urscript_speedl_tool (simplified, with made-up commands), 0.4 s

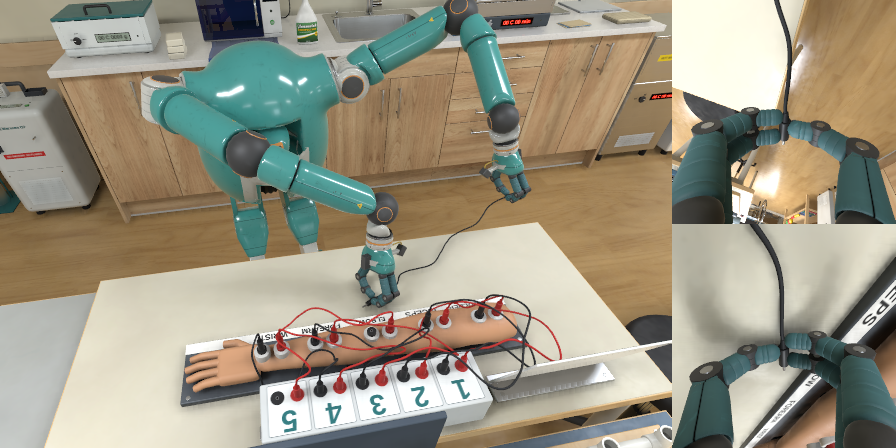R 81 777 593, -4 95 -31, 62 -22 -75, 5, tips 0 -13 129, 12 9 131, -12 10 131. L 468 693 876, 29 95 -11, -37 22 91, 5, tips 0 13 129, 12 -9 130, -12 -10 131. Base. Camera 780, -1 67 74, 100 1 0

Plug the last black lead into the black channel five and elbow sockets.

right: speedl(in_tool([0.001, -0.001, 0.006, 0.00, 0.00, 0.00]), a=5)
right: rq_move(255)
right: set_thumb([0.000, 0.033, -0.026])
right: set_index([0.000, -0.025, -0.021])
right: set_middle([0.000, -0.031, -0.022])
left: speedl(in_tool([0.000, 0.000, 0.000, 0.00, 0.00, 0.00]), a=5)
left: rq_move(255)
left: set_thumb([0.000, 0.000, 0.000])
left: set_index([0.000, 0.000, 0.000])
left: set_middle([0.000, 0.000, 0.000])
set_base([0.000, 0.000, 0.000])
